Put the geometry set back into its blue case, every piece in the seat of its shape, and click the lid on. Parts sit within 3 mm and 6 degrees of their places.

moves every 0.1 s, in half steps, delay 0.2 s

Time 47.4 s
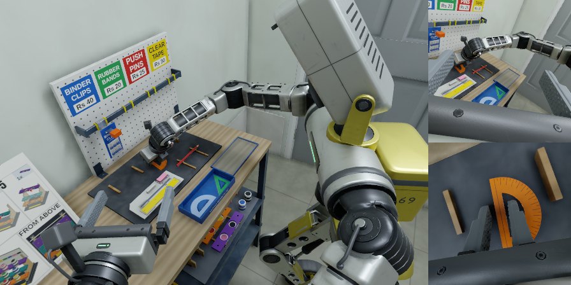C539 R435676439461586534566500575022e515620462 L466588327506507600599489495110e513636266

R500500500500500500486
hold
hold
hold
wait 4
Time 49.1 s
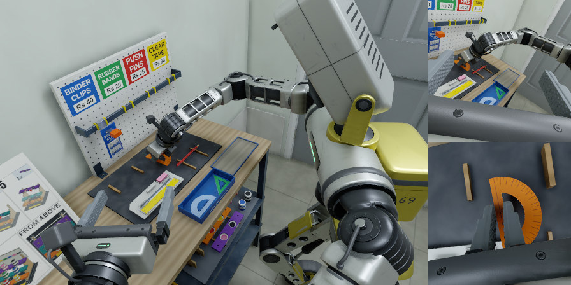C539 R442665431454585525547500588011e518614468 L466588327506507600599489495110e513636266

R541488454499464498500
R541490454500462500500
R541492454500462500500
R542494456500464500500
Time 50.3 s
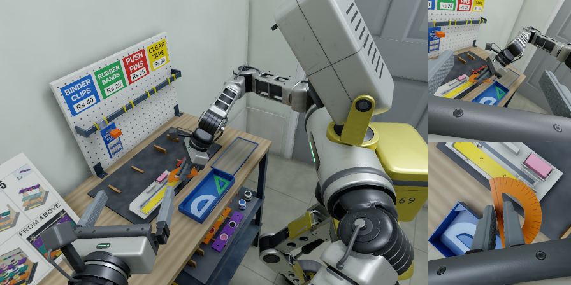C539 R469660402451585483467500594011e526613477 L466588327506507600599489495110e513636266

R543500455500464500500
R543500455499462498500
R544500457499462498500
R544498457500464500500
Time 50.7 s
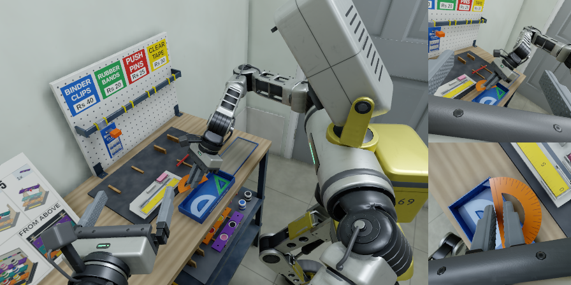C539 R478660392457585470443499582011e526612477 L466588327506507600599489495110e513636266

R545500458500466500500
R536500466500472500500
R524500477500480500500
R512500489
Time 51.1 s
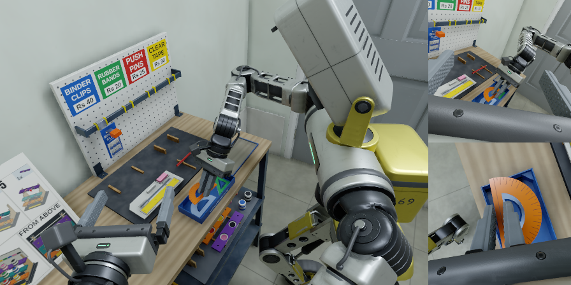C539 R488660383467586460423500564011e524613475 L466588327506507600599489495110e513636266

hold
R500500500500500500500
hold
R498502501
R491512508
R484526516
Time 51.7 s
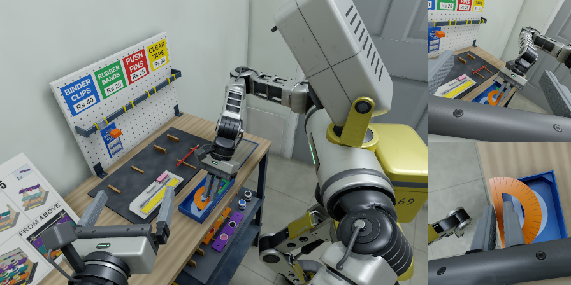C539 R491660380471586457417500556011e523613474 L466588327506507600599489495110e513636266

R481536520
R480544518
R486542512e507512505
R494540506
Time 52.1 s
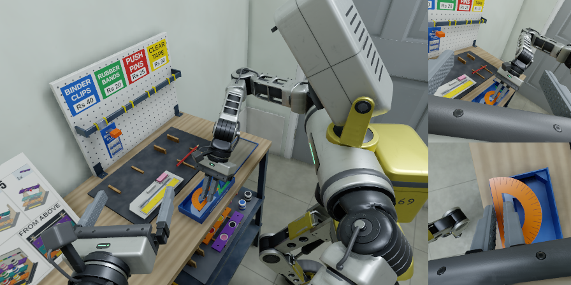C539 R489665383471586457417500556011e525615475 L466588327506507600599489495110e513636266

R498532501
R500526500
R500514500
R500508500500500500505
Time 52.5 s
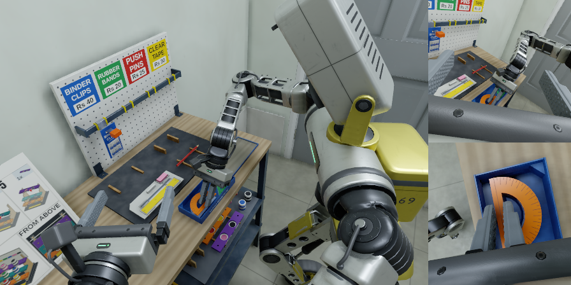C539 R487673384471586457417500556011e526618476 L466588327506507600599489495110e513636266

R500502500
hold
hold
hold
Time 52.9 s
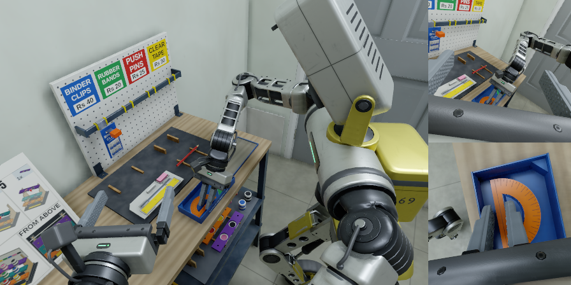C539 R487675384471586457417500556016e526620476 L466588327506507600599489495110e513636266

hold
R500480500
R498458501
R498442508
R496440521
R486456552
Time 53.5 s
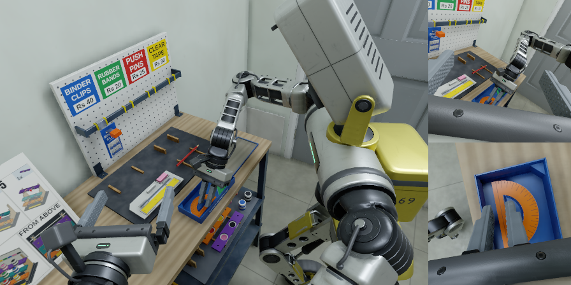C539 R487671384471586457417500556016e526618476 L466588327506507600599489495110e513636266

R477474585498498501500
R472486601497498502500
R471490604497500502500e573488548
R471492604497500502500
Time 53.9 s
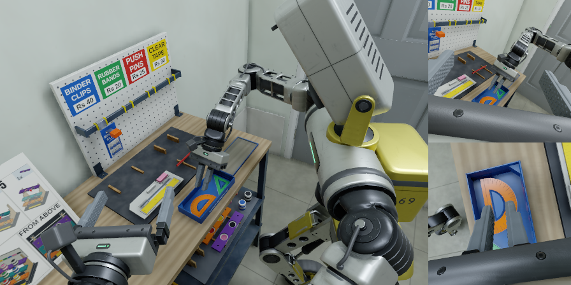C539 R484662395471585457417500556016e533613483 L466588327506507600599489495110e513636266

R470492602497500502503
R473494603498498501500
R473494603498498501500
R472494601
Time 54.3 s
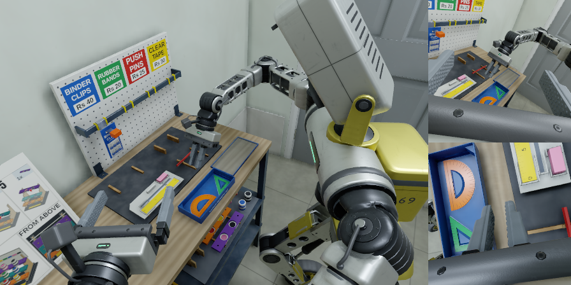C539 R478660417469583454417500556019e547611491 L466588327506507600599489495110e513636266

R474494595499500503500
R479494576499500503500
R485496555498500501500
R492498527
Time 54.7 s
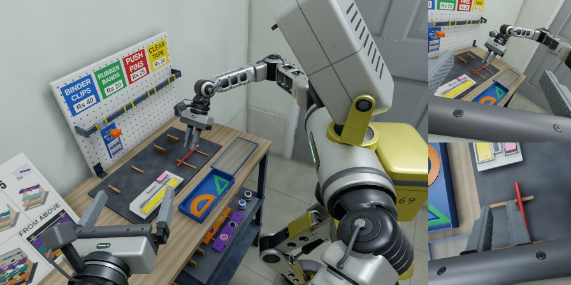C539 R472658438469583453417500555019e555611494 L466588327506507600599489495110e513636266

hold
hold
hold
R496516493
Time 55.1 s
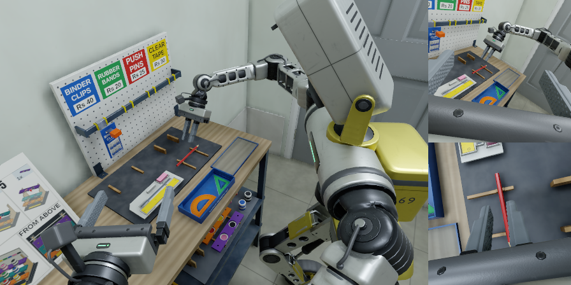C539 R470658446469582452417500555019e556611494 L466588327506507600599489495110e513636266

R490532487
R487546482
R486550480e480508493
R490548487
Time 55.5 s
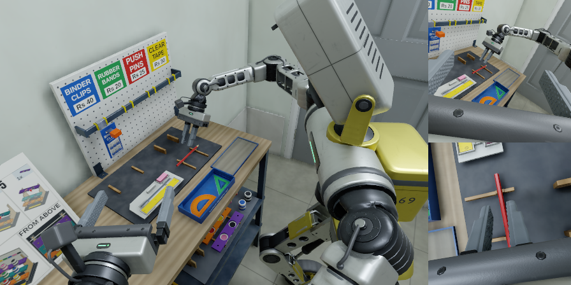C539 R469662444469582452417500555019e555612494 L466588327506507600599489495110e513636266

R493540492
R498530497
R500520500
hold
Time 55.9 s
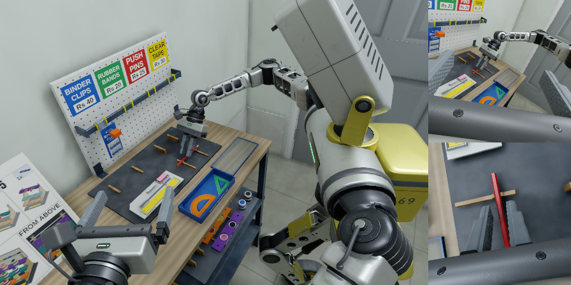C539 R467672441469582452417500555019e551615493 L466588327506507600599489495110e513636266

hold
R500500500
R500500500500500500488
hold
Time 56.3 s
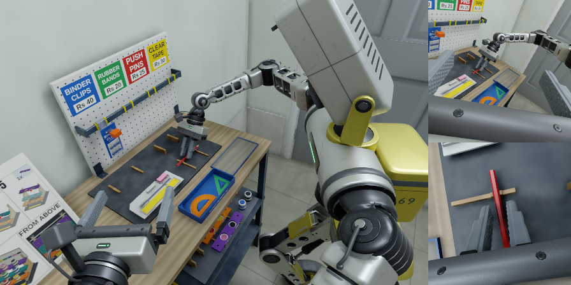C539 R467673441469582452417500555019e551615492 L466588327506507600599489495110e513636266

hold
hold
R500500500500500500497
hold
hold
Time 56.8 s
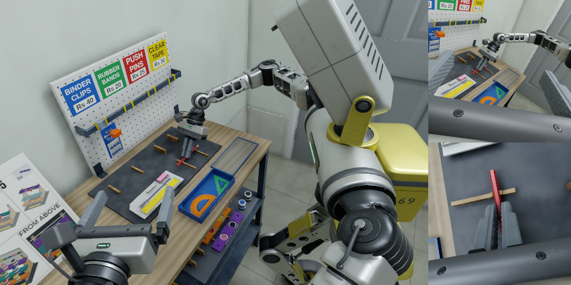C539 R467673441469582452417500555007e551615492 L466588327506507600599489495110e513636266

R500482500
R499464494
R489452472
R478454448
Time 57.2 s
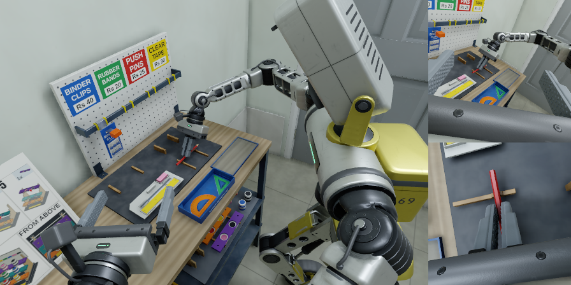C539 R467671441469582452417500555006e551615492 L466588327506507600599489495110e513636266

R469464425
R465474414
R463482411
R462486409
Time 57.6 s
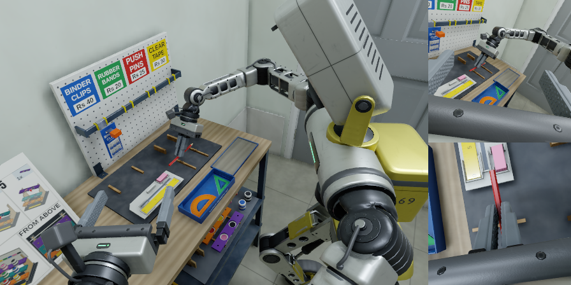C539 R462662429469582452416500555006e545613490 L466588327506507600599489495110e513636266

R462490409e434492452
R462492409e436488449
R463492411e438490443
R465496414e444496442
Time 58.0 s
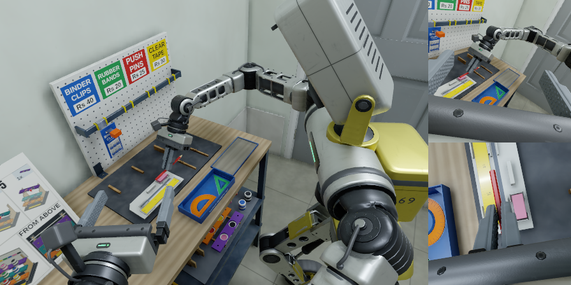C539 R454659410469582452417500555006e530612481 L466588327506507600599489495110e513636266

R471494433e459502452
R482498455e475500468
R492498477e485496481
Re498500497
